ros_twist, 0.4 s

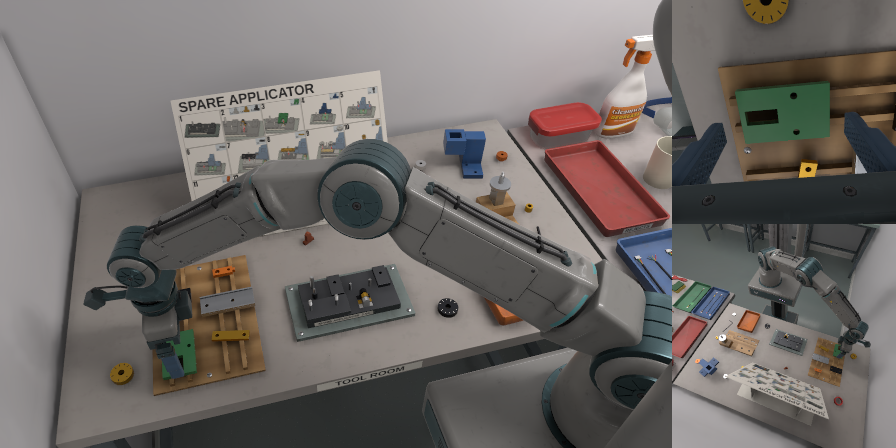R 381 582 856, 0 0 -100, 100 -2 0, 102. Base. Camera -194 429 1677, 68 -16 -72, -25 -97 -2

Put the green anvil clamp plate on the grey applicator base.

twist: {linear: {x: 0.003, y: 0.004, z: -0.052}, angular: {x: 0.01, y: 0.02, z: 0.02}}
gripper: {position: 0.102}
cmd_vel: {linear: {x: 0.000, y: 0.000}, angular: {z: 0.000}}
